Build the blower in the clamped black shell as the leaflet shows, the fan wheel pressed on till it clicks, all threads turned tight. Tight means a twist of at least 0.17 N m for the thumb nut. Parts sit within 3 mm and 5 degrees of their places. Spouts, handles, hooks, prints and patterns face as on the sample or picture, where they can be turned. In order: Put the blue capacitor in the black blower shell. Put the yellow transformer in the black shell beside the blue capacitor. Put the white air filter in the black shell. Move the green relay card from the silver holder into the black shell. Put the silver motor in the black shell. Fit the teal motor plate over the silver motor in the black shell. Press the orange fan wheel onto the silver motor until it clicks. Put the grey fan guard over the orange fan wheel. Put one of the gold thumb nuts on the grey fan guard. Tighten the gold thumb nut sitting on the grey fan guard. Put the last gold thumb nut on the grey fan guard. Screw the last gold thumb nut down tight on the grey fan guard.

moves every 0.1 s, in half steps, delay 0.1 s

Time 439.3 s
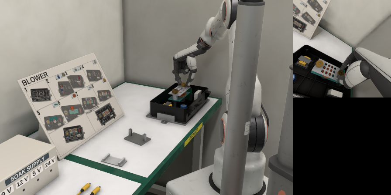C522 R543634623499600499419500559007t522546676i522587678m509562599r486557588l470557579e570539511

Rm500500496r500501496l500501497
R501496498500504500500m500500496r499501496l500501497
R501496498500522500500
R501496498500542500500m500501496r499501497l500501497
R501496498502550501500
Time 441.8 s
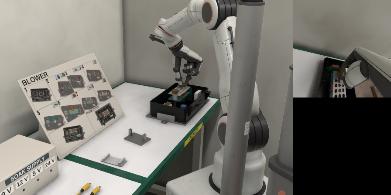C522 R543634624498600500586501552007t519547676i522587678m510564589r486561579l469559572e553541511

R501500498496554499500
R501500496498554499500
R501500496498546499500
R501500496498524499500
R501498498500498500500t511525492
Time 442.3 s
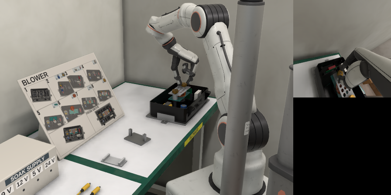C522 R543634624499600500600501509007t517547676i522587678m510564589r486561579l469559572e549549522

hold
hold
hold
Rt512525492
hold
R501498498500514500500
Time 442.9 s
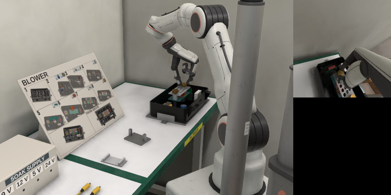C522 R543634624498600500599502513007t518547676i522587678m510564589r486561579l469559572e549548521

R501498498500528500500
R501500498500524500500
R501500498500512500500
Rt513526492i504476492
hold
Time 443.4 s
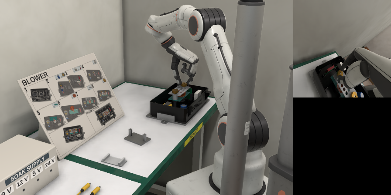C522 R543634624498600500600502499007t518547676i523587678m510564589r486561579l469559572e548551524

Rt512523493i503478493
Rt506510497i501490497
R501502498t500499500i499500500
R501500498t500499500i500501500
Rt501498500i500501500
R501498498t501498500i500501499
R501496498t501496500i500503499
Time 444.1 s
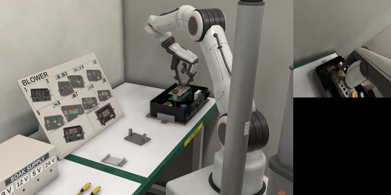C522 R543634624498600500600502498012t518543676i522590678m510564589r486561579l469559572e548552525

R501488498t502490500i499510499m500499507r500497504l501498505
R501478498t502486500i499515500m500499506r500498505l500498504
R503464497t502484500i499517500m499499512r500497509l501498508
R503454497t502486500i500513500m499499510r500499506l501499506
R505442483i500507500m499500508r500500505l500500504
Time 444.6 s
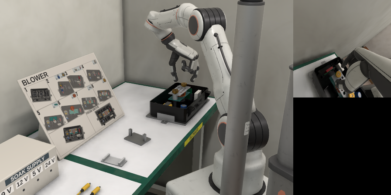C522 R543627624498600501600502498040t520525676i521610678m509562601r486558588l470556580e548550523

R508430465m500500504r500500503l500500502
R509436453r500500503l500500502
R510458449r500500503
R508480457498502499500r500499502l501500502
R507494469l501499501
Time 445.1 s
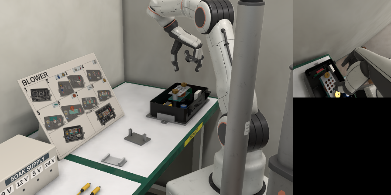C522 R545614613498600501600502497045t521521676i521612678m509562605r486558593l469556584e552542512

R503502482r500499501l501499501
hold
hold
hold
hold
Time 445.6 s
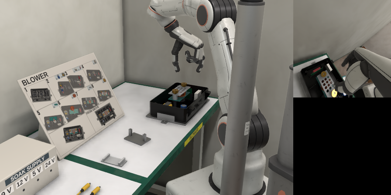C522 R546614610498600500600502497045t521521676i521612678m509562605r486557594l470555585e552541511

hold
hold
hold
hold
hold
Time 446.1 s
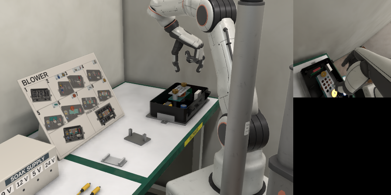C522 R546614610498600500600502497045t521521676i521612678m509562605r486557594l470555585e552541511

hold
hold
hold
hold
hold
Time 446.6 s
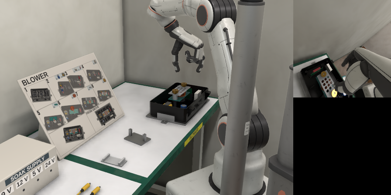C522 R546614610498600500600502497045t521521676i521612678m509562605r486557594l470555585e552541511

done
